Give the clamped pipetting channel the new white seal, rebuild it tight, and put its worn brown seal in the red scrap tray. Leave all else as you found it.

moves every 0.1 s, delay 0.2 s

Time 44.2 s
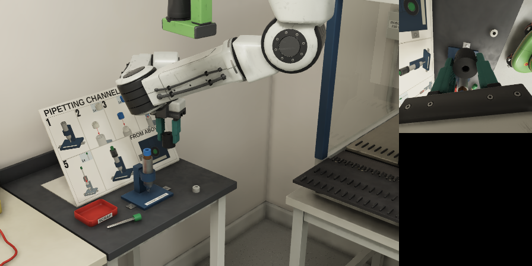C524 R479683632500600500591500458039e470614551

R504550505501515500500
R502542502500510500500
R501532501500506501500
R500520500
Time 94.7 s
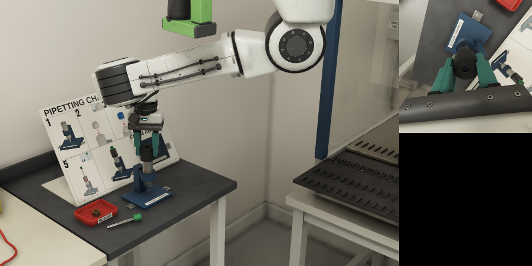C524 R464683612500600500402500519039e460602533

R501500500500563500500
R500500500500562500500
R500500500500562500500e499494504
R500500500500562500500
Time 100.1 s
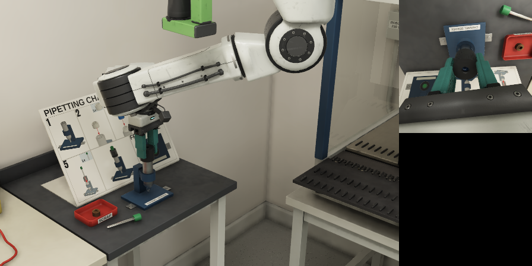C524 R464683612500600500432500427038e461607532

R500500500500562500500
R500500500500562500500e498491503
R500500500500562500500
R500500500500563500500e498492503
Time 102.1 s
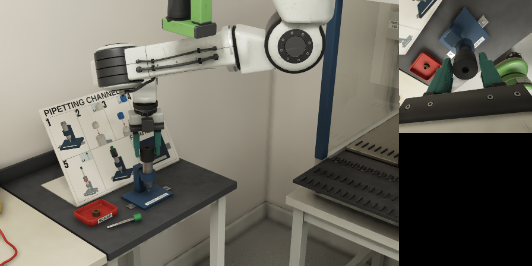C524 R464683613500600500598500521048e458595536

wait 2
R500499500500477500500e500499501
R500499500500454500500
R500500500500444500500e500501498
R500500499500443500500
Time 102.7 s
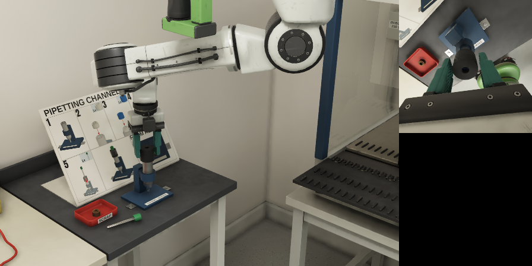C524 R464683613500600500591500542048e458595536

R500499500500443500500
R501499500500442500500e501505498
R500500500500442500500
R500500500500443500500e501504499
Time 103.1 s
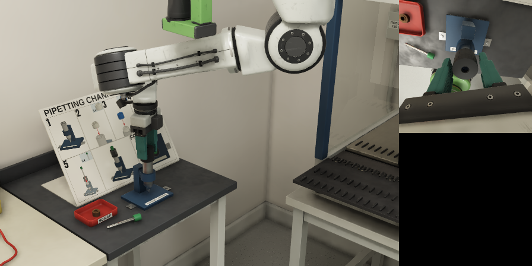C524 R464683613500600500531500595048e459597535

R500500500500443500500
R500499500500443500500e501505499
R500500500500443500500
R500500500500443500500e501505499
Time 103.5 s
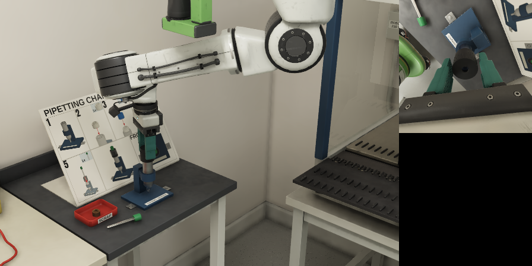C524 R464683613500600500451500587048e459599534

R501500500500442500500
R500499500500442500500
R500499500500443500500e501505498
R500500500500443500500
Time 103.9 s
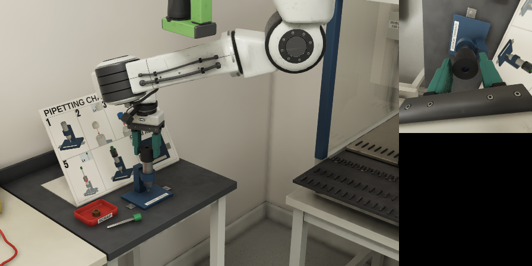C524 R464684613500600500403500522048e459601533

R501500500500443500500
R501500499500442500500e503509498
R500499500500442500500
R500499500500443500500e503508498
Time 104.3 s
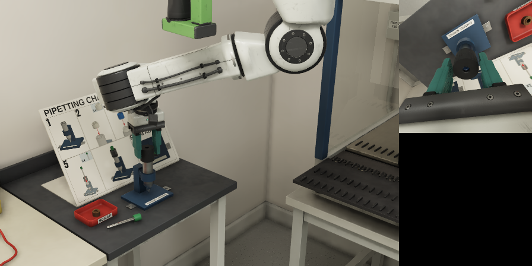C524 R464683613500600500417500444048e460605532

R500500500500443500500
R500500500500443500500e503509498
R500500500500443500500
R500499500500445500483e503509498
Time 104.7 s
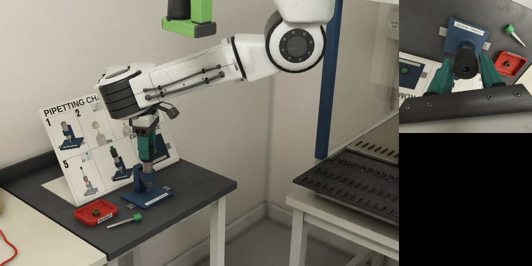C524 R464683613500600500486500401048e462608532

R501500499500457500500
R501500500500471500500
R501500500500485500500
hold
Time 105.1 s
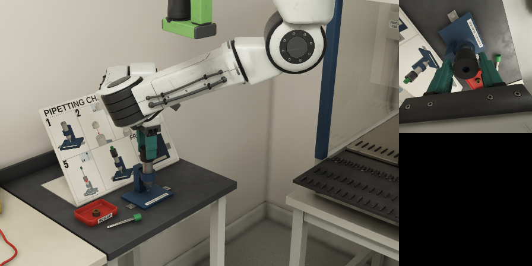C524 R464683612500600500552500415048e463612531

hold
hold
hold
hold
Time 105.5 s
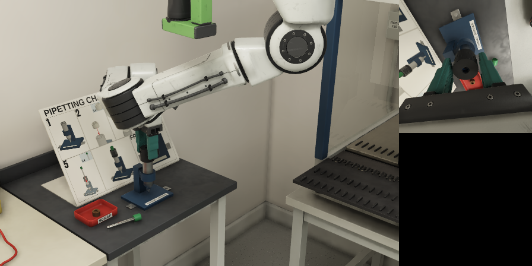C524 R464684613500600500560500420043e464613531

hold
R500499500500524500500e497493501
R500499500500549500500
R500500500500560500500e495487502
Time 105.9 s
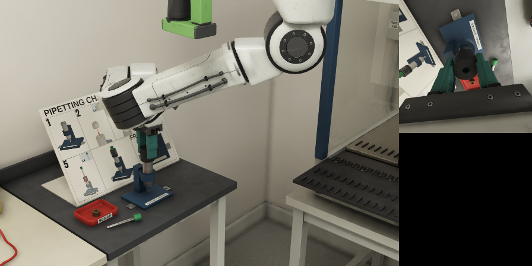C524 R464684613500600500557500418039e463613531

R500500500500560500500
R500500500500560500500e496488502
R500499500500560500500
R500500500500560500500
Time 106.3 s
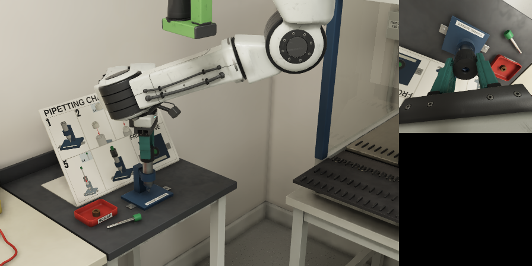C524 R464684612500600500476500403039e462609531

R500500500500560500500e497490503
R500499501500560500500
R500500501500560500500e497489503
R500499501500561500500
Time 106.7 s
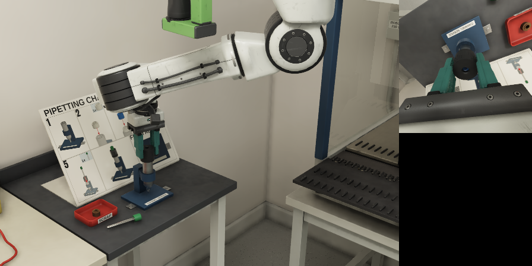C524 R464684612500600500411500455039e460605532

R500499501500561500500
R500499501500560500500e499494503
R501499501500560500500
R501499501500560500500e498491504
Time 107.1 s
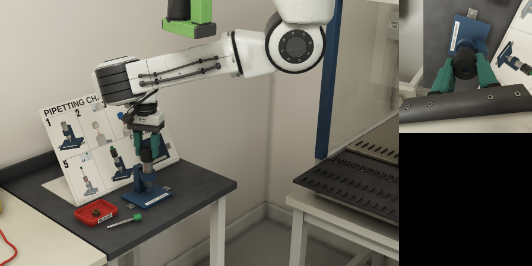C524 R464684612500600500408500540039e459602533

R501499501500560500500
R501499500500560500500e499494504
R501499500500560500500
R501499500500554500500e499494503
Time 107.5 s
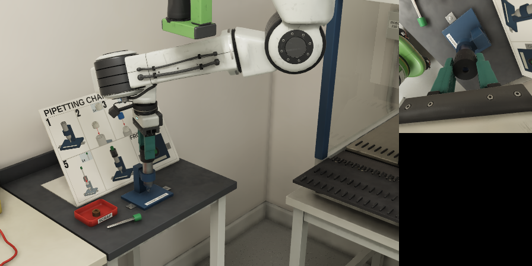C524 R464684612500600500470500596039e459599534

R501499500500547500500
R501499500500541500500
R501499500500536500500
R501499500500530500500e500497502
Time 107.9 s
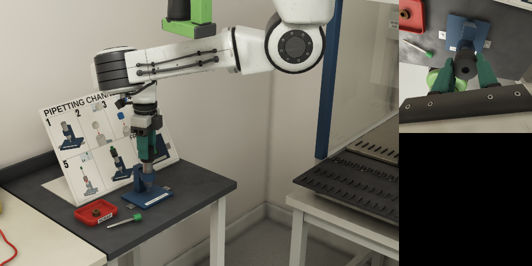C524 R464684613500600500542500591039e458597535

R500499500500524500500
R500499501500514500500
R500500501500505500490
hold
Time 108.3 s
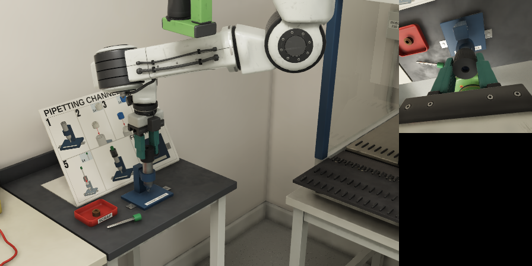C524 R464684612500600500572500569038e458596535

hold
hold
hold
hold
R500500500500500500500
hold
hold
hold
hold
hold
hold
hold
R500500500500500500514
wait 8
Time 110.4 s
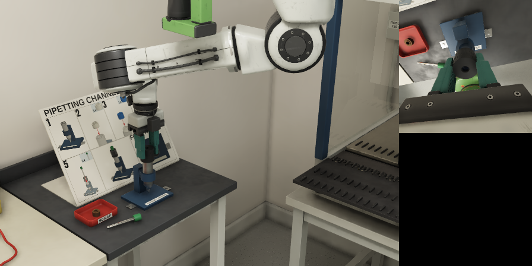C524 R464684612500600500572500569038e458596535

hold
R500496500
R500486500501502500500
R499476499501498500490
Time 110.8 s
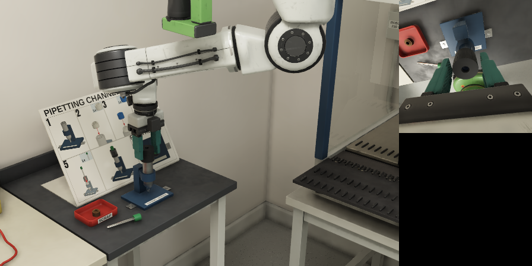C524 R464684612500600500572500569052e459596535

R499473492500478500500
R498477484499457500500e495488484
R498487478499446499500e495491477
R498496475500443499500
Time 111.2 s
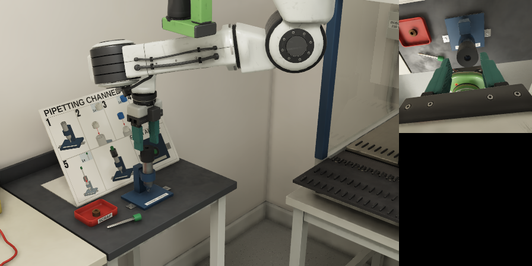C524 R464675610500600500557500582052e457592532

R497502475500442499500
R497505477500441499500e500508475
R498509480500441499500e501509478
R498511481500442499500e502511479
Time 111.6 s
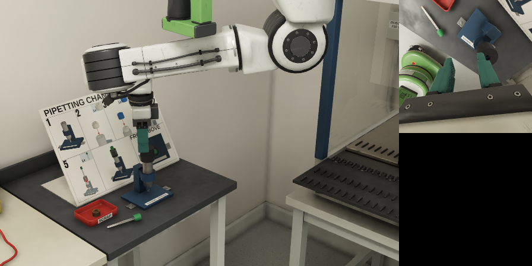C524 R462673600501600501479499598042e456591522

R499512483500442499500e504516480
R498513484501442499500e505516481
R499515486501442500500e506518483
R498516487500441500500e507520484
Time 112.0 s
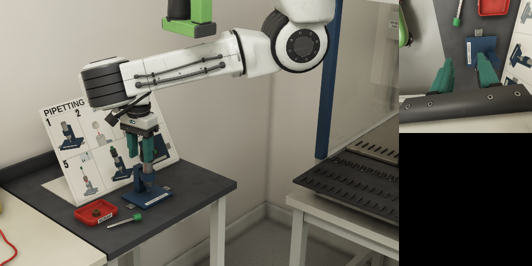C524 R461678593501600502413500549042e456596513

R498517488501441500500e508521486
R498517489501442500500e509521487
R499519490501442500500e510523490
R499520491500442500500e512526492
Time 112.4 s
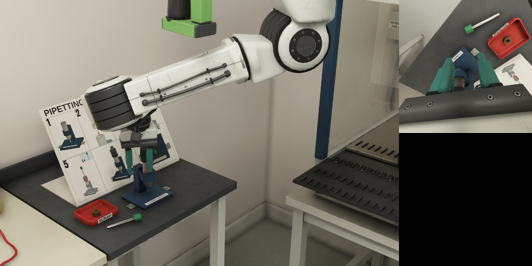C524 R460685587498600504406500467042e459604506

R499522492500442501500e513528495
R499523493500442501500e515529497
R499525494500442501500e517530499
R499526496500444501500e518529501
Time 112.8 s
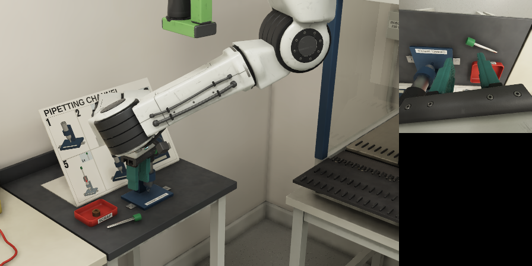C524 R460694584495600502461500408042e464615502

R500525497500453501500e516526503
R500519498500465501500e513520503
R500510499500481501500e507511501
R500503500
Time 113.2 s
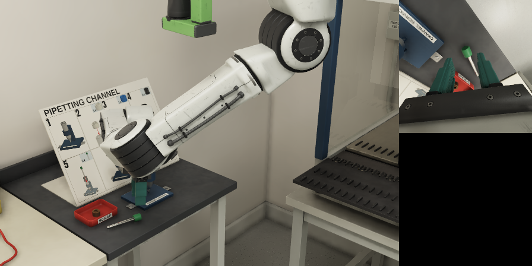C524 R460704582495600498533500406042e471627503

hold
hold
R500507500500499500500
R500516500500498500490
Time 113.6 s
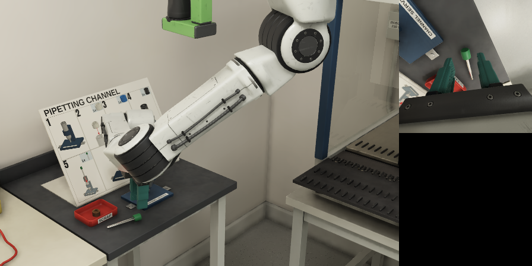C524 R459706582494600497543500410042e473630503

R501522500500497500500
R500523500
R500520500500499500500
R500516500
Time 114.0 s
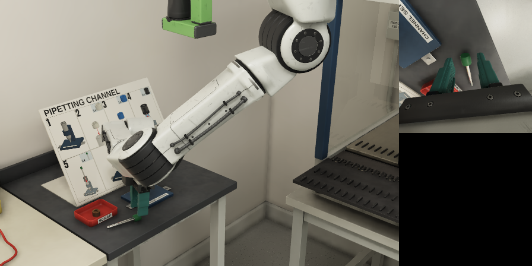C524 R459713582494600497546500411037e475632504

R500508501
hold
hold
R500500499500500500481
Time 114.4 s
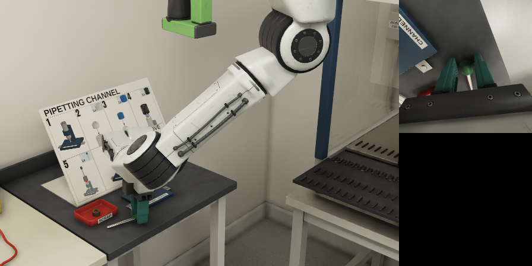C524 R459718582494600497546500411032e477635506

R500500499
hold
hold
hold
hold
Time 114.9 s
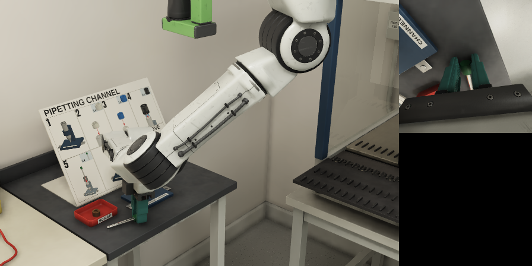C524 R459719582494600497546500411019e477635506

R500499500500500500493
R500499500500500500504e498497500
hold
hold
R501500500
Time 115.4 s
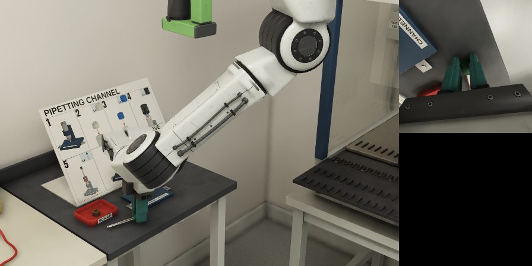C524 R459718582494600497546500411018e477635506

hold
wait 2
R500487501501499499500
R501473501502499497500
R502459502505498491500e493489487
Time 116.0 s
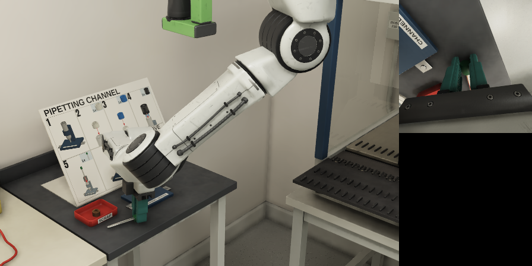C524 R459718582495600497546500411018e477635506

R504450504509497484500e495490484
R505446507513496477500e499495484
R506447509515495474500e503500488
R506449511517494473500e505504493
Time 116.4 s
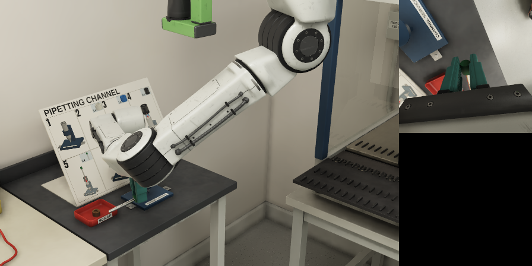C524 R461700583511599507550500413018e474631501

R506450513518494473500
R506452515519494472500
R505452517519495473500
R505452521520495474500
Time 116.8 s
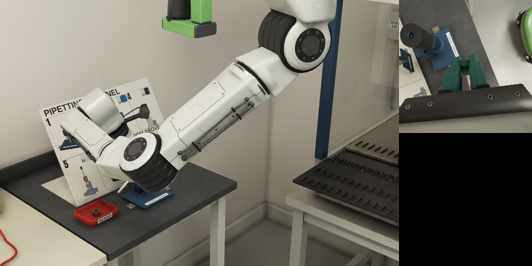C524 R463679588545584531557500418018e476632497

R504452525520494474500e506511516
R503453531521494474500e506510521
R502456536520495475500e506511527
R502471539518495479500e507511531
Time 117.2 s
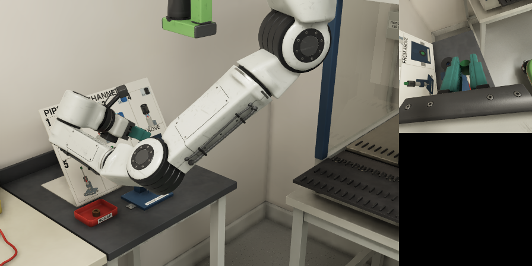C524 R465659597567550555563500422018e479637502

R501487538514496484500
R500503526509497491500
R501513513504498496500
R500511504
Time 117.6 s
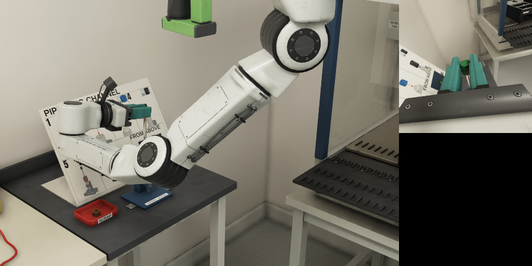C524 R465648612573516566567500426018e481640514

hold
hold
hold
R501505500
R501511500
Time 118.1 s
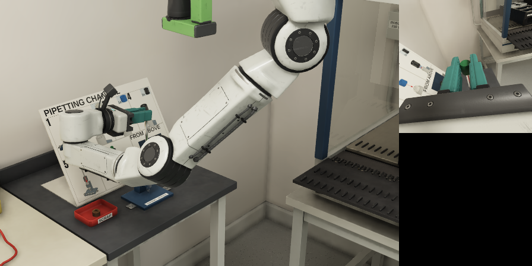C524 R465652614572514568568500427018e483642517

R500516500
R500518499
R500521499
R500523500
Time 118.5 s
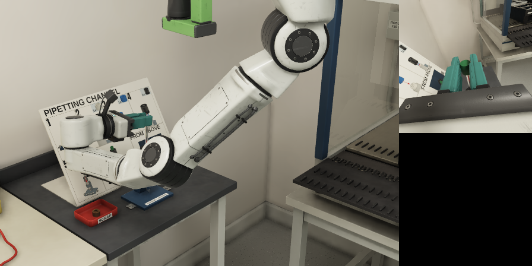C524 R465657614572514568568500427018e483642518

R500524500
R500523500
R501521500
R500517500
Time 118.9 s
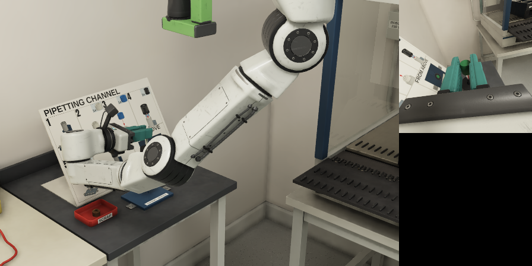C524 R465667614572514568568500427018e484643521

R500512500
R500508500
hold
hold
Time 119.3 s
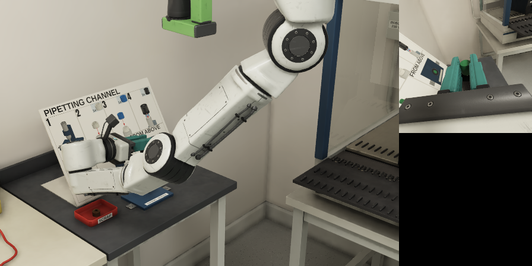C524 R465673614572514568568500427018e485643524

hold
R500500500500500500515
hold
hold
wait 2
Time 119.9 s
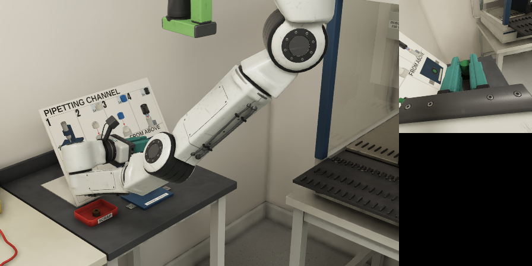C524 R465674614572514568568500427018e485643524

hold
R497498497500500500536
R491495491
R484488485
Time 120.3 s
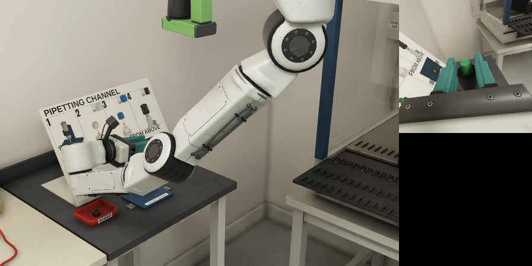C524 R465674614572514568568500427033e485643524

R478480479e487489488
R476474477e485487486
R478472479
R484476484
